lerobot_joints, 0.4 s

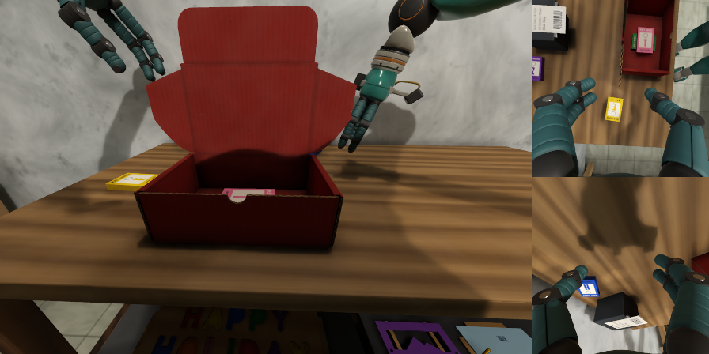R joints 78 98 -64 103 102 -63 -103, 504 -405 78, 21 16 -97, -61 79 0, 94, tips 0 -56 145, 12 55 147, -12 55 146. L joints 109 39 -54 62 -74 97 -153, 569 14 218, -18 -39 -90, -91 42 0, 69, tips 0 44 146, 12 -42 147, -12 -42 147. Torso joints 414. Base. Head -24 25. Camera 184 -38 178, 83 -37 -42, -41 -91 0
{"right_j1.pos": 78.4, "right_j2.pos": 98.2, "right_j3.pos": -63.6, "right_j4.pos": 102.9, "right_j5.pos": 101.5, "right_j6.pos": -63.1, "right_j7.pos": -103.5, "right_grip.pos": 74, "right_thumb_x.pos": 0.0, "right_thumb_y.pos": -55.8, "right_thumb_z.pos": 145.3, "right_index_x.pos": 11.5, "right_index_y.pos": 55.1, "right_index_z.pos": 146.6, "right_middle_x.pos": -11.5, "right_middle_y.pos": 55.1, "right_middle_z.pos": 146.3, "left_j1.pos": 109.3, "left_j2.pos": 38.6, "left_j3.pos": -54.3, "left_j4.pos": 62.4, "left_j5.pos": -73.6, "left_j6.pos": 97.4, "left_j7.pos": -153.2, "left_grip.pos": 55, "left_thumb_x.pos": 0.0, "left_thumb_y.pos": 43.6, "left_thumb_z.pos": 145.6, "left_index_x.pos": 11.5, "left_index_y.pos": -42.4, "left_index_z.pos": 146.5, "left_middle_x.pos": -11.5, "left_middle_y.pos": -42.4, "left_middle_z.pos": 146.5, "t1.pos": 414.4, "forward.pos": 0.0, "left.pos": 0.0, "turn_left.pos": 0.0, "pan.pos": -23.9, "tilt.pos": 24.6}

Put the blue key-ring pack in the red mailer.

{"right_j1.pos": 85.7, "right_j2.pos": 76.8, "right_j3.pos": -64.1, "right_j4.pos": 71.5, "right_j5.pos": 96.7, "right_j6.pos": -72.1, "right_j7.pos": -111.3, "right_grip.pos": 74, "right_thumb_x.pos": 0.0, "right_thumb_y.pos": -56.5, "right_thumb_z.pos": 145.3, "right_index_x.pos": 11.5, "right_index_y.pos": 55.4, "right_index_z.pos": 146.6, "right_middle_x.pos": -11.5, "right_middle_y.pos": 55.2, "right_middle_z.pos": 146.2, "left_j1.pos": 109.5, "left_j2.pos": 38.8, "left_j3.pos": -55.5, "left_j4.pos": 62.2, "left_j5.pos": -72.7, "left_j6.pos": 96.7, "left_j7.pos": -153.6, "left_grip.pos": 55, "left_thumb_x.pos": 0.0, "left_thumb_y.pos": 43.7, "left_thumb_z.pos": 145.5, "left_index_x.pos": 11.5, "left_index_y.pos": -42.7, "left_index_z.pos": 146.5, "left_middle_x.pos": -11.5, "left_middle_y.pos": -42.7, "left_middle_z.pos": 146.5, "t1.pos": 415.8, "forward.pos": -0.1, "left.pos": 0.1, "turn_left.pos": 0.0, "pan.pos": -23.9, "tilt.pos": 24.6}
